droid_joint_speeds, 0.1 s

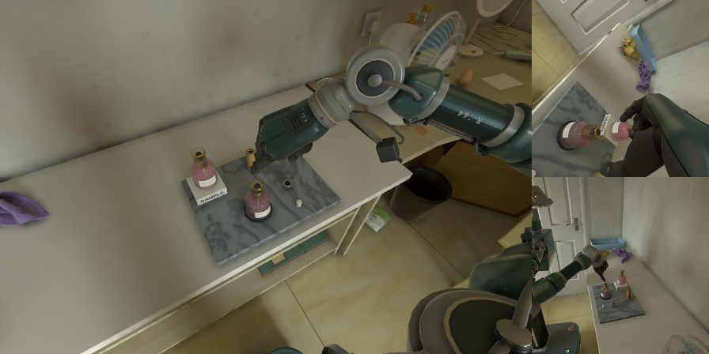R joints 62 80 -51 127 -69 62 122, 417 -172 189, 37 7 -93, -7 100 5, 43, tips 15 7 125, 15 88 126, 6 44 74, -10 40 66, -22 39 59. Torso joints 585. Camera 124 -34 541, 59 -24 -77, -38 -92 0

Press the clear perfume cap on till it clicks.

[0.20, 0.31, 0.26, 0.33, 0.37, 0.13, 0.21, 0.31, 0.002, -0.047, -0.004, 0.000, 0.042, -0.008, 0.000, 0.000, 0.000, 0.000, 0.000, 0.000, 0.000, 0.000, 0.000, 0.000]
